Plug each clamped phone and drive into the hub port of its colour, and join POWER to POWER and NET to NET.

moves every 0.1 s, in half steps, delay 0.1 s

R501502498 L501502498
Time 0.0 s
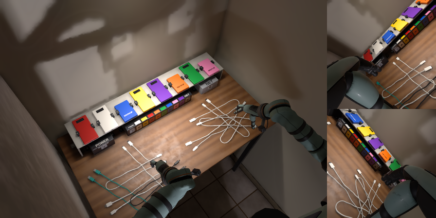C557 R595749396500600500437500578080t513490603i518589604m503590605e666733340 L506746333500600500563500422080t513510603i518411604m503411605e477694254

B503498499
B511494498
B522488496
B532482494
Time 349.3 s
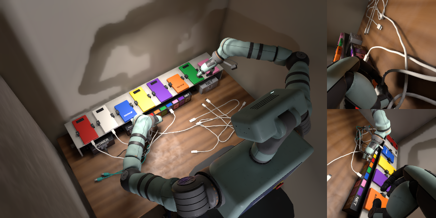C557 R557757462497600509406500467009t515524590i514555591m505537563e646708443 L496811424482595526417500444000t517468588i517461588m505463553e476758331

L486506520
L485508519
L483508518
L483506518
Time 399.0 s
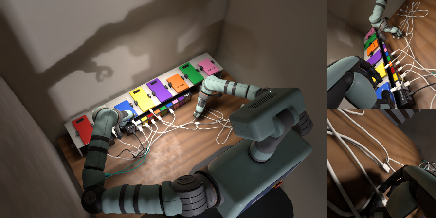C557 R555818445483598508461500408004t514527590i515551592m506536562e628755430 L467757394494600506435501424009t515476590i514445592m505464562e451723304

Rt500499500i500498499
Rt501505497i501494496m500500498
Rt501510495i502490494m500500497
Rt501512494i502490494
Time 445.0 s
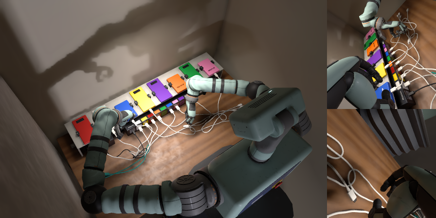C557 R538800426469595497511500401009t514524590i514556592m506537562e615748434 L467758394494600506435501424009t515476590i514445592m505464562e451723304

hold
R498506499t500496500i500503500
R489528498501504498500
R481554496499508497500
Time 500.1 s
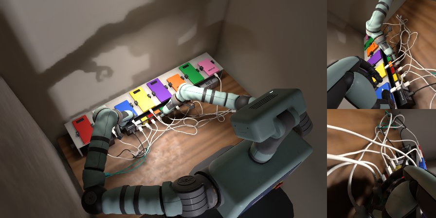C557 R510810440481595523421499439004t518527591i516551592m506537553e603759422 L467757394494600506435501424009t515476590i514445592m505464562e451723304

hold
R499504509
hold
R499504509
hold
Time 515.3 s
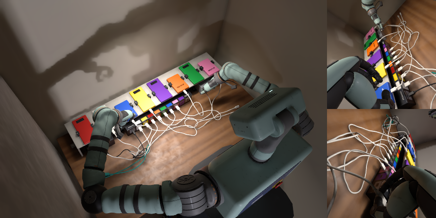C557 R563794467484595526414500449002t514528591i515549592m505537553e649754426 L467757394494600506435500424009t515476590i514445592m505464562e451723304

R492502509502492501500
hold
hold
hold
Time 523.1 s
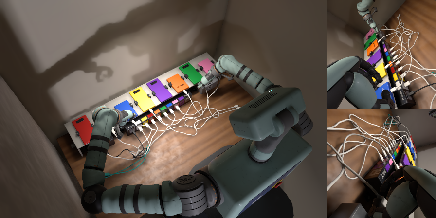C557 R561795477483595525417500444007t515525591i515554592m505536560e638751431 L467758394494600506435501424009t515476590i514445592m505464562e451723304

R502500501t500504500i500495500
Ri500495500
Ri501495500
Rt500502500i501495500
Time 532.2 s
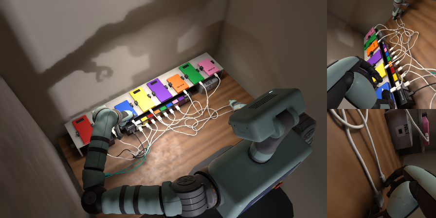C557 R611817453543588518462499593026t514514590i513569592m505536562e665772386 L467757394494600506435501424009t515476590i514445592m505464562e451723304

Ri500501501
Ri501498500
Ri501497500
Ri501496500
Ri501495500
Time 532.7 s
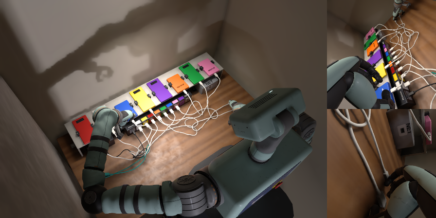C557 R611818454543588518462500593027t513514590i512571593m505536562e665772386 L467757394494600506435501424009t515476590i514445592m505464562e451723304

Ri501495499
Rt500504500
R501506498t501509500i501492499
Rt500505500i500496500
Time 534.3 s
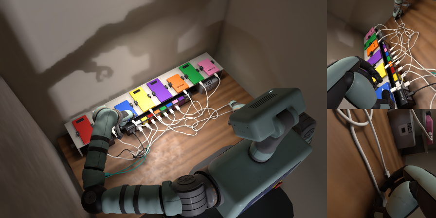C557 R611819453543588517463500593005t515527589i515552590m505536554e665772386 L467757394494600506435501424009t515476590i514445592m505464562e451723304

Rt500499500i500501500
R501500498t500498501i500502500
R503500499t500497501i500503499m500500501
R508502503i500502500
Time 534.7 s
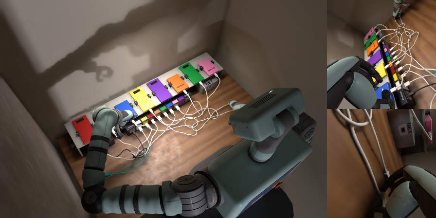C557 R612818453543588517463500593006t515526589i515554590m505536555e665772386 L467757394494600506435501424009t515476590i514445592m505464562e451723304

R508504503t500498500m500500502
R504506501t500498500i500501501m500500504
Rt500498501i500502502m500500505
Ri499502501
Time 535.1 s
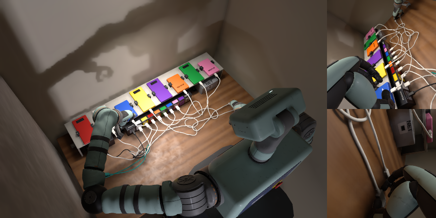C557 R613819454543588517463500593010t514523589i515556590m505536557e666772386 L467757394494600506435501424009t515476590i514445592m505464562e451723304

Rt500498501i499502501
Ri499502501
hold
Rt500504501i500497501m500500501
Ri500496501
hold
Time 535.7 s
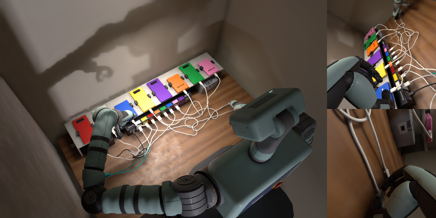C557 R613818454543588517463500593010t514523590i514556591m505536561e666772386 L467757394494600506435501424009t515476590i514445592m505464562e451723304

Rt501503500i501496501
Ri501496501
Ri501495501
Rt500499499i500498499
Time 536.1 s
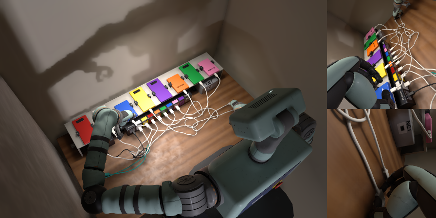C557 R613818454543588518463500593005t514526591i515553592m505536562e666772386 L467757394494600506435501424009t515476590i514445592m505464562e451723304

Rt501505497i501494497m500500498
Rt501510494i502490494m500500497
Rt501511495i502490495
R501504498t501512495i502489495m500500497
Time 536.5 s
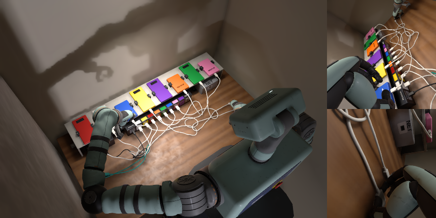C557 R613818454543588517463500593005t515526590i516551591m505536560e666772386 L467757394494600506435501424009t515476590i514445592m505464562e451723304

R501498498m500500497
R499488497i501488495
R501476498t501511495i501489495m500500497
R501476498t501507497i501493497
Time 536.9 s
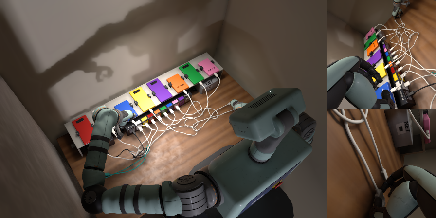C557 R613816454543588517463500593004t514527590i515551592m505536557e666772386 L467757394494600506435501424009t515476590i514445592m505464562e451723304

R500488500t501505497i501494497m500500498
Rm500501498
Rt501505498
hold
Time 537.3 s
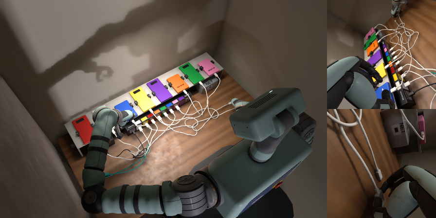C557 R613814454543588517463500593005t515526590i515551591m506537554e666772386 L467757394494600506435501424009t515476590i514445592m505464562e451723304

R495498494500494500500
R485490487500486500500
R470478477500472500500e520482514
R453466466500456500500e527472524
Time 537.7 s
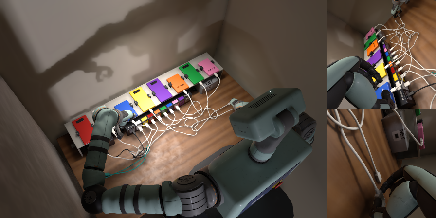C557 R610812452542588521455500589005t515526590i515551591m505537553e667771386 L467757394494600506435501424009t515476590i514445592m505464562e451723304

R441462459500446500500t500507497m500501499e526468530
R433462457500442500500t500508497i501493497e520468538
R429466459500440500500t501509496i502492496
R426470459499438502500t501510495i502490495
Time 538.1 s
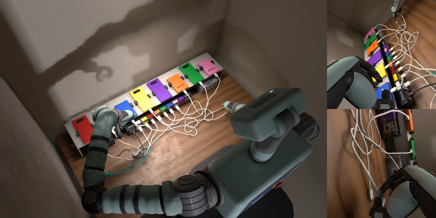C557 R596803444531588536423500564005t514526590i515551592m505538552e671765393 L467757394494600506435501424009t515476590i514445592m505464562e451723304

R424476463499438502500t501512495i502489494
R422484466499438502500t502513494i502488493
R418490468499438502500
R414496473497440501500
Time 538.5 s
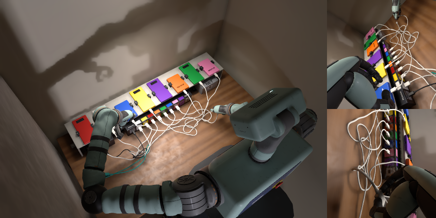C557 R578798436511588546402500522005t514527590i516551592m505538552e670759405 L467757394494600506435501424009t515476590i514445592m505464562e451723304

R413502479497440501500
R411508488499440502500
R410518501499442502500
R409530516499444502500
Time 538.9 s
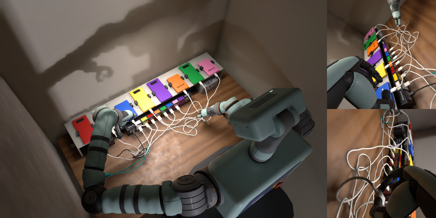C557 R558799433490588546403501477005t514527590i518551592m505538552e659755419 L467757394494600506435500424009t515476590i514445592m505464562e451723304

R418540531499452502500
R434548544499464502500
R453542543500476500500
R473528532500488500500
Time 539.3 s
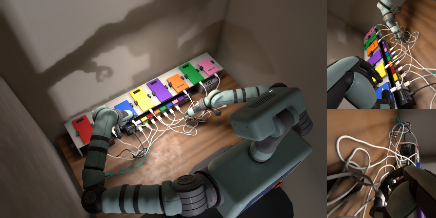C557 R541808440476588540415500447005t514527590i518551592m505538552e641748432 L467758394494600506435500424009t515476590i514445592m505464562e451723304

R488516518
R497506508502498501500t502511495i500488494
R502502501t501507497i499492496
Rt501506498i499494497
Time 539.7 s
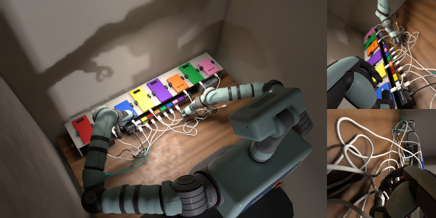C557 R538811444474588539417500444005t515527590i518550592m505538552e635746435 L467757394494600506435501424009t515476590i514445592m505464562e451723304

hold
Rt501507497i500493497
hold
R503502507499500502500
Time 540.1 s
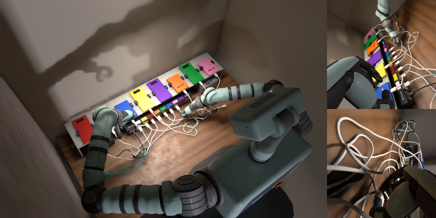C557 R538811444474588539417500444005t515526591i516550592m505538552e635746435 L467757394494600506435501424009t515476590i514445592m505464562e451723304

R504500522498498506500
R505500532500496510500
R502500536502496511500
R500500529500498510500
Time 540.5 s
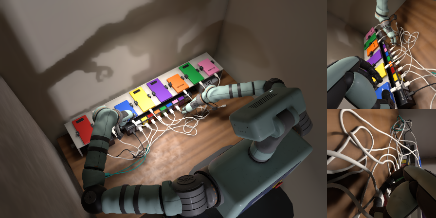C557 R538811449469587538418496442005t515526591i515550592m505538552e635745436 L467757394494600506435501424009t515476590i514445592m505464562e451723304

R498502518
R499502509501500503500
hold
hold
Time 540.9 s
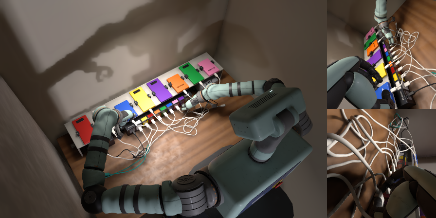C557 R538811453465586538419493442005t515526591i515550592m505538552e635745436 L467757394494600506435501424009t515476590i514445592m505464562e451723304

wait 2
R498500499
R497500501
R496500502
R498500503
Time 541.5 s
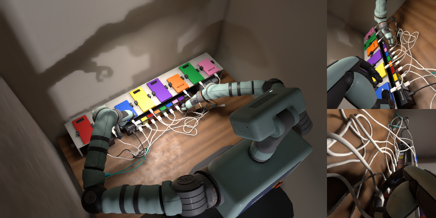C557 R537811453465585538419493442005t515526591i515550592m505538552e635745436 L467757394494600506435501424009t515476590i514445592m505464562e451723304

R498500503
R498500503
Ri501492496
R501502503t500509496i501491495
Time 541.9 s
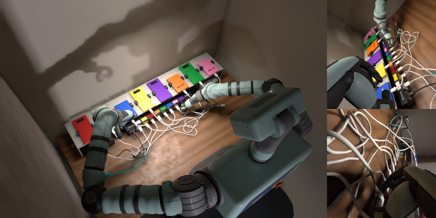C557 R537811454465586538419493442005t515526591i515551592m505538552e634745436 L467757394494600506435501424009t515476590i514445592m505464562e451723304

R501502503t501510496i502490495
R499502502t501512495i502489494
Rt501513494i502488493
Rt501514493i502487492
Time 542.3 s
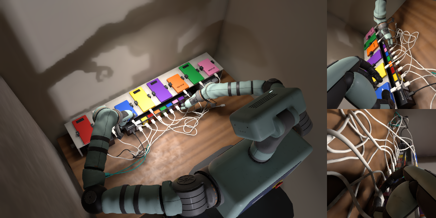C557 R536811454465586538419493442005t515526591i515550592m505538552e634745436 L467757394494600506435501424009t515476590i514445592m505464562e451723304

hold
hold
R501500503500498500500t502521488i503481487m500499501
R499500504500496500500t503527481i504476480
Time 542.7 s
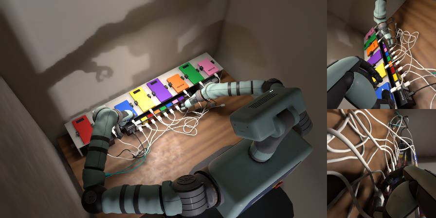C557 R536811454465585538419493442005t516526591i517550592m505538552e634745436 L467757394494600506435501424009t515476590i514445592m505464562e451723304

R498502506500496500500t503528480i504475479
R497502508500496500500
R497502508500496500500
R496502509500494500500t503528479m500501499
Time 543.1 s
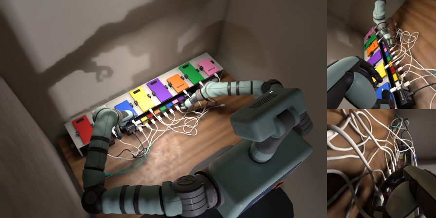C557 R536811454464586537421493439004t516527591i516550592m505537553e633746435 L467757394494600506435501424009t515476590i514445592m505464562e451723304

R497502512
R497500512500496500500
R494500513
R491502513
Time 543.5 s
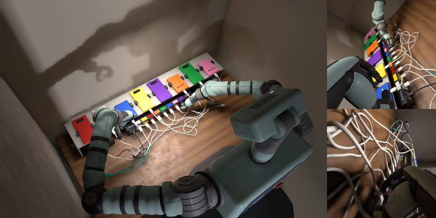C557 R536810455463586535423493436005t517527591i516551592m505538552e633747435 L467757394494600506435501424009t515476590i514445592m505464562e451723304

R493504510t503528479i506473478
R494506508
R496504509
R498502511
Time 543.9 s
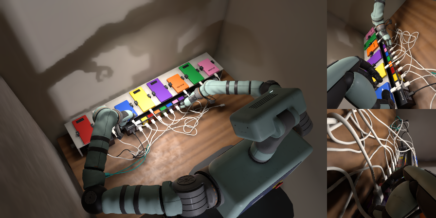C557 R535811456462586535423493436004t517527591i515551593m505538552e631747435 L467757394494600506435501424009t515476590i514445592m505464562e451723304

hold
hold
hold
R499502509
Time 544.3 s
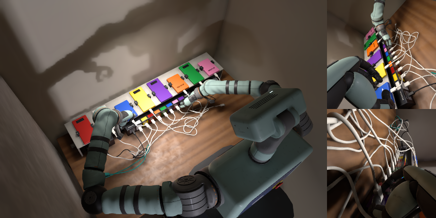C557 R535810456463586535424493436004t518528591i515551593m505538552e631747435 L467757394494600506435501424009t515476590i514445592m505464562e451723304

hold
R499502512
hold
R498502513
hold
R498502513
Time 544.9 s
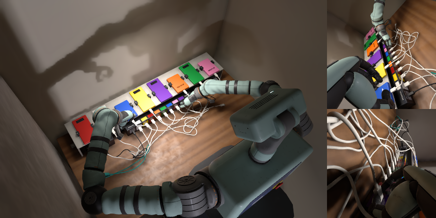C557 R535810457463586535424493436004t518528591i515552593m505538552e631747435 L467757393494600506435501424009t515476590i514445592m505464562e451723304

hold
hold
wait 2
R500502510
R503502507t500521486i505478484m500499502
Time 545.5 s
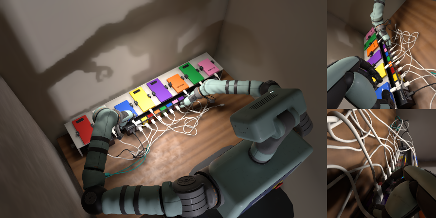C557 R535810457462586535424493436004t518528591i515552593m505538552e631747435 L467757394494600506435501424009t515476590i514445592m505464562e451723304

R504502505t498508496i502491494m500499505
R506502502501502498500t497497499i500502498m500498507
R507502493503506492500t496495500i499503499m500500505
R510502482505510486500t497494500i499503499m500500505
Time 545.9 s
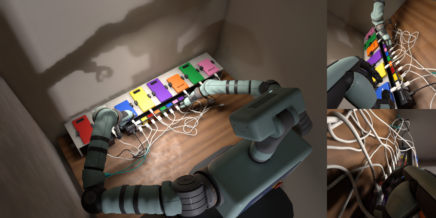C557 R535811457464586537423495437005t516528590i516553592m505536558e631747435 L467758394494600506435501424009t515476590i514445592m505464562e451723304

R510502478501512488500t498495500i499502499m500500504
R507504478496512495500i500501500
R505504486497508498500
R502502494t500501500
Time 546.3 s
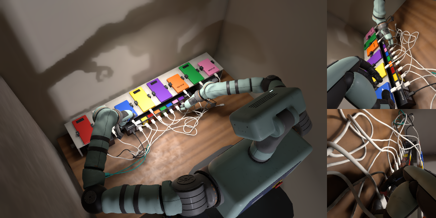C557 R537811453473588539417500444011t514522590i515555591m505536562e632742438 L467757394494600506435501424009t515476590i514445592m505464562e451723304

Rt501502500
hold
Rt501502500i500497500
Rt500504500i500495500
R502502497
